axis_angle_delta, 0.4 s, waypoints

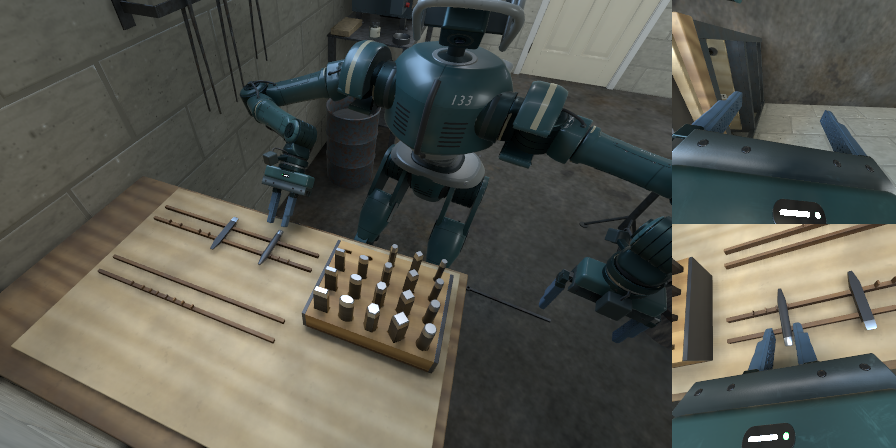R 457 -211 74, 69 13 -71, 19 -98 0, 26. L 379 420 114, 0 0 -100, 0 100 0, 110. Base. Camera 852 190 664, -58 -35 -74, -53 85 1

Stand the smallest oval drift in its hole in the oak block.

right position: 0.9 0.1 -2.6
left position: 0.0 0.0 0.0
base: 0.0 0.0 0.0
